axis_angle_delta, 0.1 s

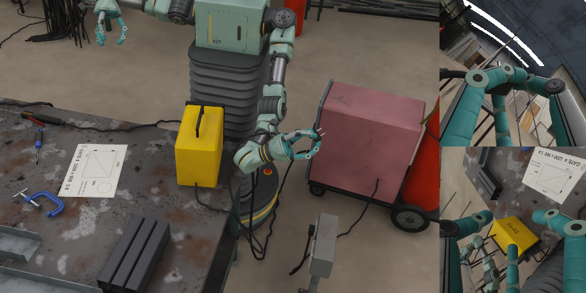R 398 -370 1214, 65 22 -73, -74 -2 -67, 62, tips 0 -39 147, 34 19 146, -34 19 147. L 595 421 1102, -15 85 50, 27 -45 85, 20, tips 0 6 139, 11 17 133, -3 -27 140. Camera 1711 428 2003, -72 -20 -66, -28 96 1

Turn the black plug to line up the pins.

right position: 0.0 0.0 0.0; gripper: 6.2; thumb: 0.0 0.1 0.0; index: 0.0 0.0 0.0; middle: 0.0 0.0 0.0
left position: -2.1 4.7 -6.3; rotation: -0.89 -0.46 -0.06 17.6; gripper: 3.0; thumb: 0.4 -1.9 -1.8; index: -3.8 -2.1 -1.8; middle: 2.0 5.2 -4.0
